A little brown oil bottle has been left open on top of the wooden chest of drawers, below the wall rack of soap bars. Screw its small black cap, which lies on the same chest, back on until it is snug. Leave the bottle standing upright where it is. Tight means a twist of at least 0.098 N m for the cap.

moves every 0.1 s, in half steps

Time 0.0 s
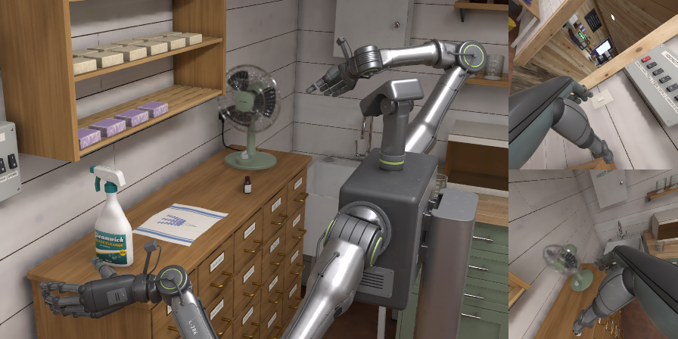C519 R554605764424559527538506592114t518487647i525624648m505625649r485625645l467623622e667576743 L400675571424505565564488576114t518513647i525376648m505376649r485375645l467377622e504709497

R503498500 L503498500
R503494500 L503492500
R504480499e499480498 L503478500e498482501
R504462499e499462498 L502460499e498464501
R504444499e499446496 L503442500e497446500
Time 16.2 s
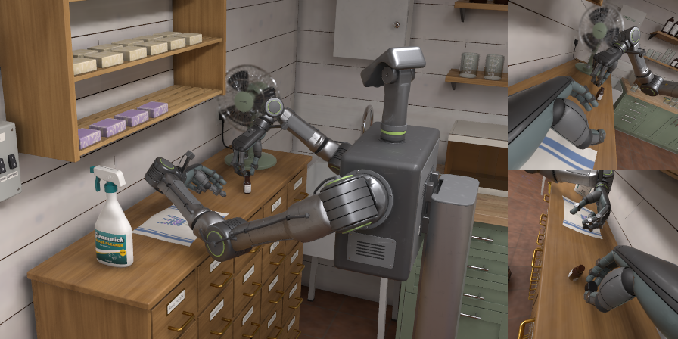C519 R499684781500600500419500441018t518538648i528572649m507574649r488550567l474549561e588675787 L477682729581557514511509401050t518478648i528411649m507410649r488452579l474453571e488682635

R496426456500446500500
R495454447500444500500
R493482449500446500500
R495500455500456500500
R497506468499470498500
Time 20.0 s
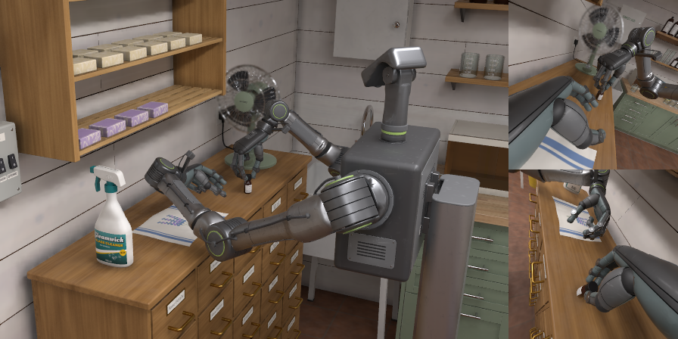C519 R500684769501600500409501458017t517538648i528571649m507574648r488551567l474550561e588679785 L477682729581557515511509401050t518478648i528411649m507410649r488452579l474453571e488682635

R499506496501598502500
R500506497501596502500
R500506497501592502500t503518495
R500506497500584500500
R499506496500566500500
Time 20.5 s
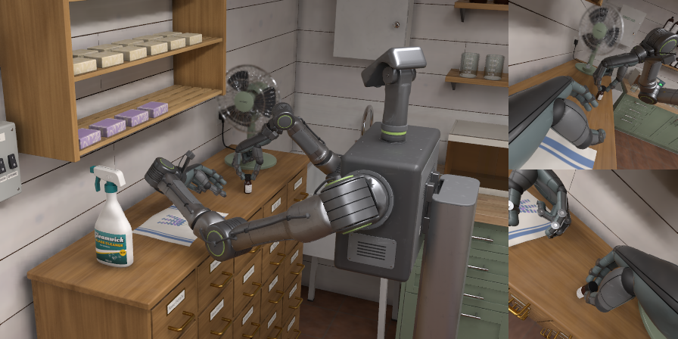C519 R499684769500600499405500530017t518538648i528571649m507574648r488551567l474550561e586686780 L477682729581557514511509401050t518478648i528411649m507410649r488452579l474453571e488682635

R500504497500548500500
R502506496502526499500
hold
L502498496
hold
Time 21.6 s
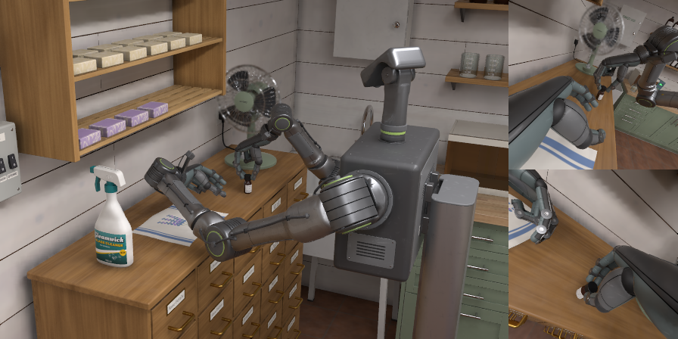C519 R499684769500600500410500544021t517535648i528573649m507576649r488551567l474550561e580690777 L477682729581557514511509401050t518478648i528411649m507410649r488452579l474453571e488682635

R503494498500472500500t500499500i500501500m500501500
R503496498500446500500t500495500i500506500m500505500r500500501
R503496500500420500500t500494500i500508500m500507500r500498505l500499502
R503496500498404501500t500496500m501505500l501498506
R503496500497398502500i500503500m501501500r500498508l500498504
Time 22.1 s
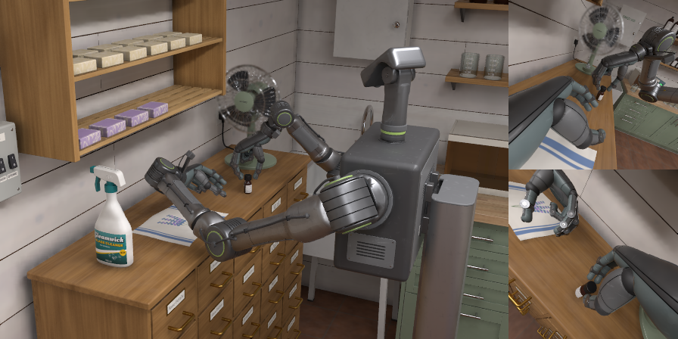C519 R499684769502600501400502504033t517530648i528581649m507582649r488549571l474548563e588683783 L478682729581557514511509401050t518478648i528411649m507410649r488452579l474453571e488682635

R500496500497396502500l501497504
R499496498497396502500r500499506l501498504
R499496498498396501500r500500503
R499496496498396501500i500501500r500500502l500501504
R500496497498410501500t501504500i500497500m500497500r500500501
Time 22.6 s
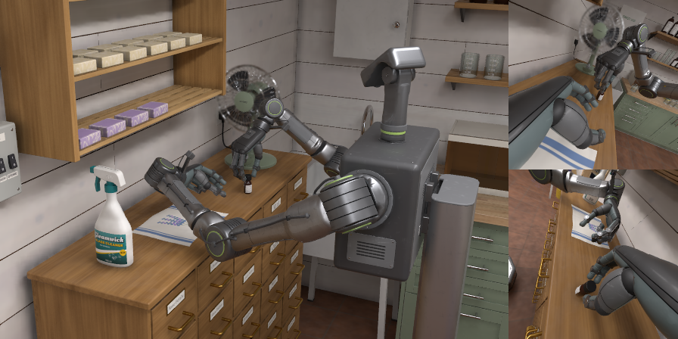C519 R499684770501600500421501439033t517530648i528581649m508581649r488548578l475545569e583678784 L477682729581557515511509401050t518478648i528411649m507410649r488452579l474453571e488682635

R499496496498430501500t501505500i500494500m500496500
R500496497500458500500m500495500
R502496496500480500500t500504500i500496500m500495500
Rt500504500i500496500m500495500
Ri499500500
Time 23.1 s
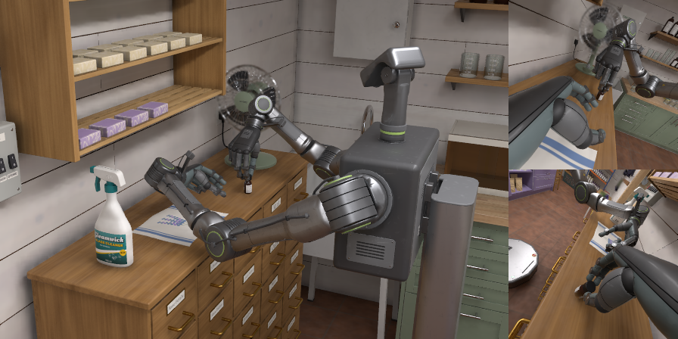C519 R499684770500600499451500413022t518535648i529576649m508574649r488548579l474547571e575677782 L477682729581557514511509401050t518478648i528411649m507410649r488452579l474453571e488682635

R502502496t500504499i499498499m500499499l501500499
R502508496500504500500t501511497i499495498m500497498r500500497l501500497
R502510496500510500500t502515495i499492497m499495497r500500496
R502508496500518500500t502512496i499493498m499496498l501501497
R502506496502536499500t502513496i499493498m500496498r500500497l501501497
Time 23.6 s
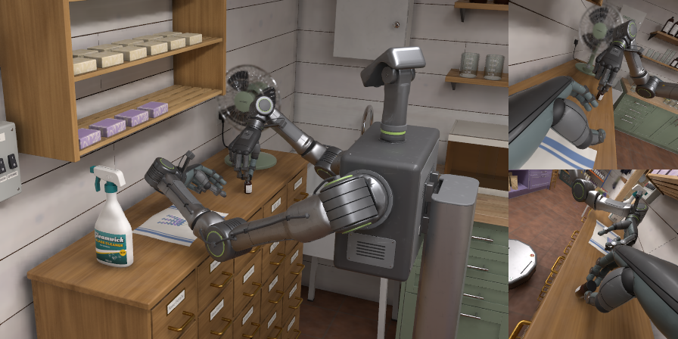C519 R499684770500600499448500414018t517538647i528575648m507573648r488548576l475547568e576678783 L477682729581557514511509401050t518478648i528411649m507410649r488452579l474453571e488682635

R503506498502556499500t503515496i499492498m500495499r500500497l501501497
R502506499500574500500r500500497l500500497
R503506498500586500500r500501497l500500497
R502504496501594502500t503516495r500501497
R502506496501598502500i498492498r500501497l500501497
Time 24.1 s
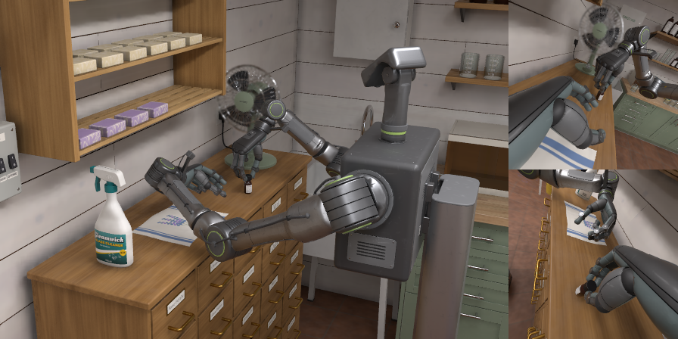C519 R499685770501600500412501453018t517538647i529575648m507572648r488548571l475548563e587679785 L478682729581557514511509401050t518478648i528411649m507410649r488452579l474453571e488682635

R502506496501598502500
R502506496500598500500m500495498r500501497
R501504494500594500500t504515496l500501499
R499504496500588500500
R501504494501574502500i499491498r499502499
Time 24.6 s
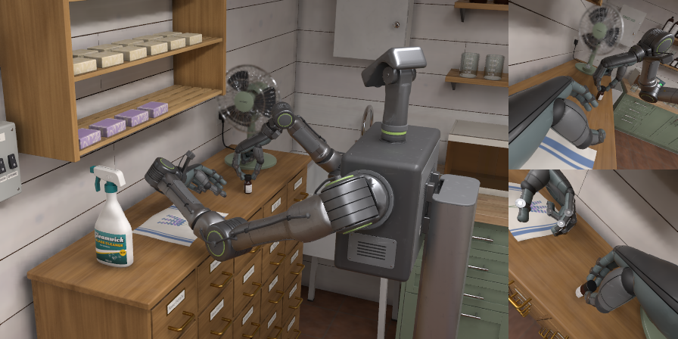C519 R499685769501600499402501520018t517538647i528575649m507572648r488549567l474549561e587686781 L478682729581557514511509401050t518478648i528411649m507410649r488452579l474453571e488682635

R501504494501554502500
R501504494502534499500
hold
hold
hold
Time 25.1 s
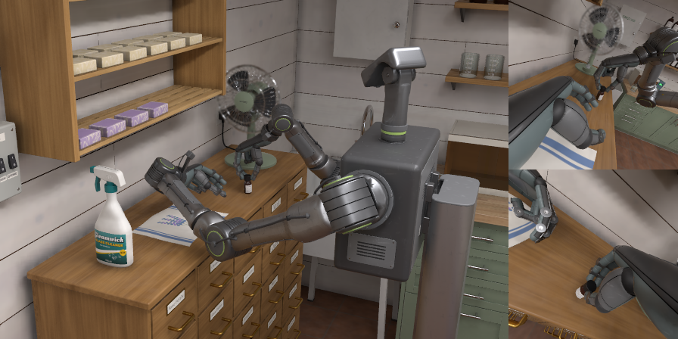C519 R499685769500600500410500545018t517538647i528575649m507572648r488551567l474549561e580690777 L477682729581557514511509401050t518478648i528411649m507410649r488452579l474453571e488682635

Rm500496499
R500500497t502507498i499496499m500498499
R500496497t500499500i500500501m500499500
R500494497i500501500m500501500
R500494497500498500500
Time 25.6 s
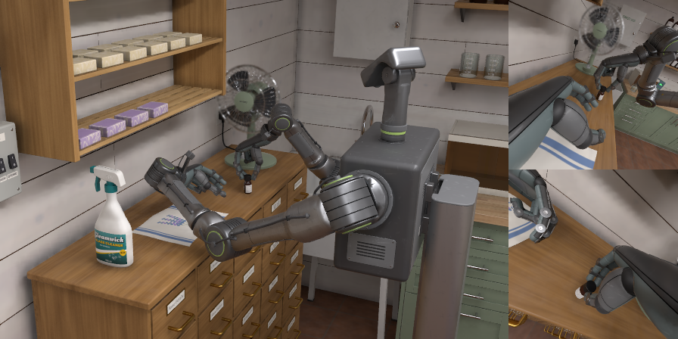C519 R499684769501600500411501545021t517535647i528576649m507573648r488551567l474549561e580690777 L477682729581557514511509401050t518478648i528411649m507410649r488452579l474453571e488682635

R502494496500488500500t500500499i500501499m500502500
R502494496501472502500t500499500i500502500m500502500
R503496498500446500500t500496500i500504500m500505500
R503496498498420501500m500503500
R502496499498404501500m500503500r500500501
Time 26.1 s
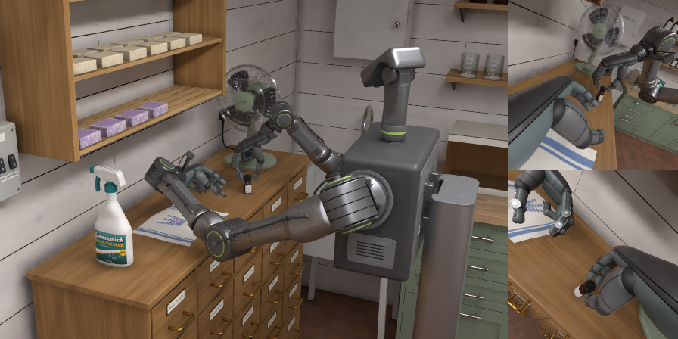C519 R499684769502600500401502512029t517532647i528580649m507577648r488551567l474549561e586685781 L477682729581557515511509401050t518478648i528411649m507410649r488452579l474453571e488682635

R502496499497398502500m500502500r500498505l501498504
R500496500497398502500i500501500m500503501r500499504l500498504
R499496498497396502500t501499501r500498508l501498507
R499496498500396503500m500502501
R499496496500396503500r500499506l501499505
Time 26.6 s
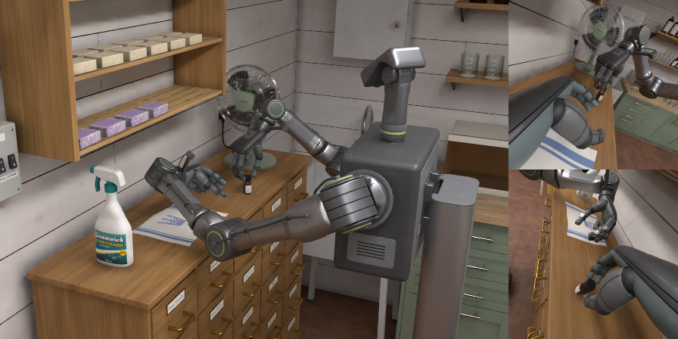C519 R499684770501600500421501439032t518531648i528581649m507581649r488548576l475547568e586679785 L477682729581557515511509401050t518478648i528411649m507410649r488452579l474453571e488682635

R500496497498410501500t500503500i500496500m500496500r500499504l500500503
R499496496498430501500t500506500i500495500m500495500
R502496496500458500500i500495500m500495500r500500501
R502498496500480500500t500505500i500495500m500495500
Rt500500499i500499500m500499500
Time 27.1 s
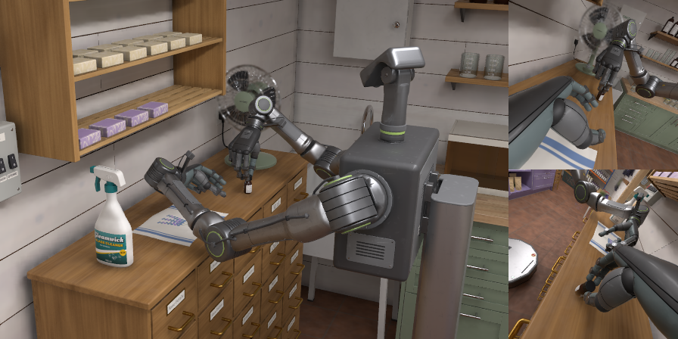C519 R499684770500600500451500413021t518536648i529576650m507574649r488548579l474547571e575677782 L477682729581557514511509401050t518478648i528411649m507410649r488452579l474453571e488682635

Rt501507498i499496499m500497499r500500498l501500499
R502502496502502499500t502514496i498493498m500495498r500500496l501500497
R502506496502504499500t502518495i498491497m500493497
R502508496500510500500t502516495r500500496l501501497
R502508496500518500500t502516495i499489496m499494497r500500497l501501497
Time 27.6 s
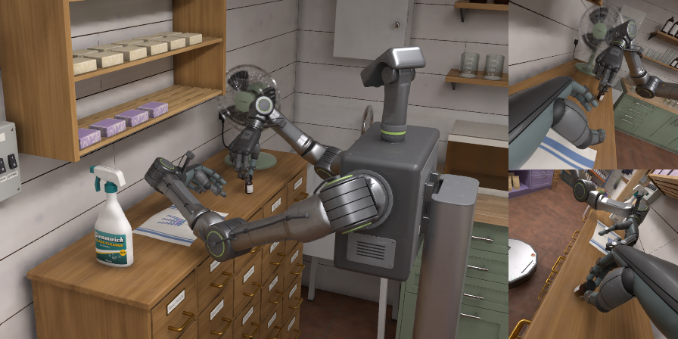C519 R499685770500600500448500415017t517539647i528576649m508572648r488548574l475547567e575678782 L477682729581557514511509401050t518478648i528411649m507410649r488452579l474453571e488682635

R500506497500536500500i499489497r500500497
R500506497500556500500m500495498r500501497l500500497
R500506497500574500500r500501497l500500497
R502506496500586500500
R502506496500594500500t505516496r500501497l500501497
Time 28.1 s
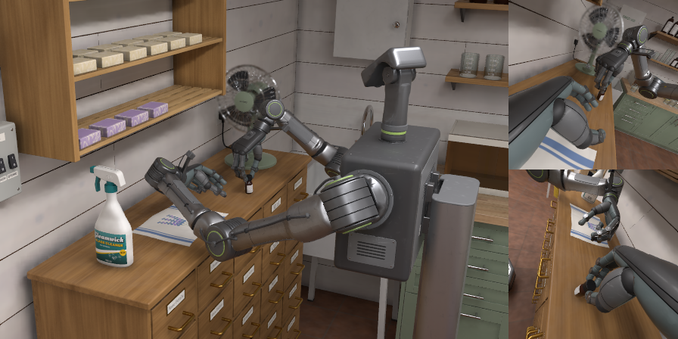C519 R499685770501600500415501447016t516539647i529575649m508571647r488549570l475548563e585679784 L478682729581557514511509401050t518478648i528411649m507410649r488452579l474453571e488682635

R502506496501596502500
R501506494501598502500
R501506494501598502500t506517495r499501498l500501499
R499506496501594502500
R499506496501590502500
